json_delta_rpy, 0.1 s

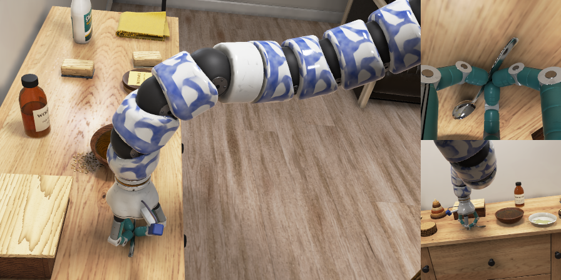R 449 301 2, 0 0 -100, 72 69 0, 5, tips 0 -12 131, 8 6 132, -8 6 130. Camera 56 654 688, 44 -63 -64, -75 -65 13

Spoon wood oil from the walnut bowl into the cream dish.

{"arm": {"grip": 0.02, "index": {"index_x": 0.9, "index_y": 0.2, "index_z": 0.1}}}
